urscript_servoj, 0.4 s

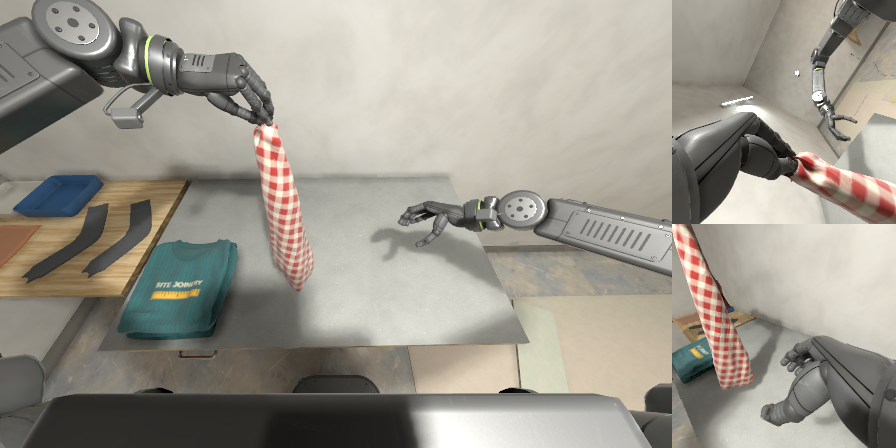R joints 93 76 -112 119 122 -26 8, 434 -175 1170, -26 64 -72, 93 37 -1, 56, tips 12 5 104, 17 74 105, 3 73 105, -10 73 103, -23 75 92. L joints 107 61 -88 105 148 -49 -67, 484 114 1411, 28 -50 -82, 12 86 -49, 0, tips 12 -31 105, 18 -42 105, 5 -41 106, -11 -38 102, -23 -40 91. Torso joints 928. Base. Head 0 52. Camera 129 0 1591, 61 0 -79, 0 -100 0
servoj([1.6173, 1.3311, -1.9541, 2.0727, 2.1249, -0.4497, 0.1350]) # right
rq_move(79) # right
set_thumb([0.012, 0.005, 0.104]) # right
set_index([0.017, 0.074, 0.105]) # right
set_middle([0.003, 0.073, 0.105]) # right
set_ring([-0.010, 0.073, 0.103]) # right
set_little([-0.023, 0.075, 0.092]) # right
servoj([1.8625, 1.0683, -1.5399, 1.8257, 2.5802, -0.8612, -1.1711]) # left
rq_move(255) # left
set_thumb([0.012, -0.031, 0.105]) # left
set_index([0.018, -0.042, 0.105]) # left
set_middle([0.005, -0.041, 0.106]) # left
set_ring([-0.011, -0.038, 0.102]) # left
set_little([-0.023, -0.040, 0.091]) # left
set_torso([0.928])
set_base([0.000, 0.000, 0.0000])
set_head([-0.0003, 0.9063])

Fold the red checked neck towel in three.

servoj([1.4884, 1.3183, -1.8840, 2.0869, 2.3642, -0.3975, -0.0353]) # right
rq_move(78) # right
set_thumb([0.013, 0.005, 0.104]) # right
set_ring([-0.010, 0.074, 0.103]) # right
servoj([1.6681, 0.9402, -1.3466, 1.6946, 2.6462, -1.1284, -1.3485]) # left
set_thumb([0.017, -0.067, 0.085]) # left
set_index([0.016, -0.021, 0.094]) # left
set_middle([0.004, -0.030, 0.100]) # left
set_ring([-0.011, -0.039, 0.102]) # left
